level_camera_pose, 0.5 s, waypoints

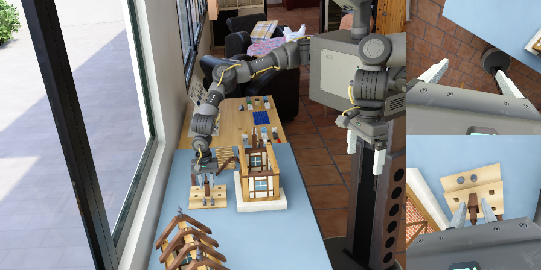R -70 904 1430, 0 100 0, -100 0 5, 34. L 378 544 927, 0 100 0, -21 0 98, 110. Base. Camera 978, -4 42 91, 100 10 0
R482726607500600500400500505034 L595636482500600500479500598110 B500500500

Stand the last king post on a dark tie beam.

R482726607500600500400500506000 L594636482
